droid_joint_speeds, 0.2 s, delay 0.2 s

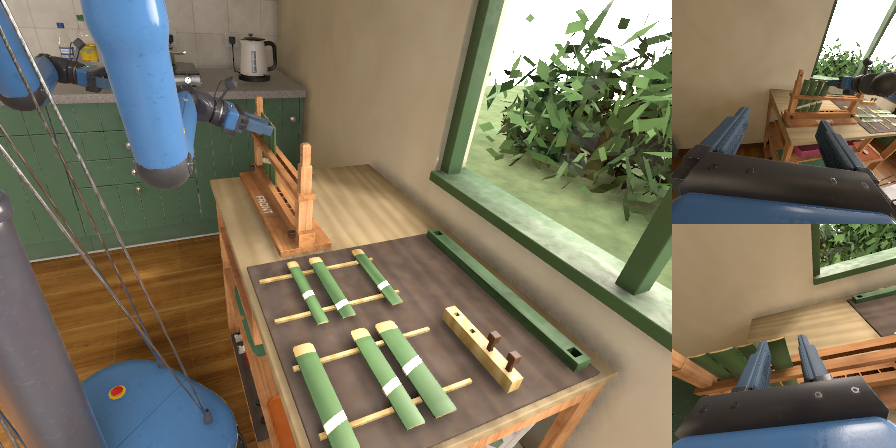R joints -38 8 95 -67 -83 -103, 559 -95 246, 73 -59 -35, -65 -76 -6, 40. L joints 50 25 71 83 -107 94, 528 419 293, 54 -83 -14, -84 -55 0, 94. Torso joints 779. Base. Camera -319 -737 589, 78 35 -52, 45 -89 7

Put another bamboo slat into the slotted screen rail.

[0.11, -0.32, 0.83, 0.15, -0.40, -0.26, 0.58, 0.00, 0.01, -0.02, 0.00, 0.00, -0.01, 0.00, 0.000, 0.000, 0.000, 0.00]
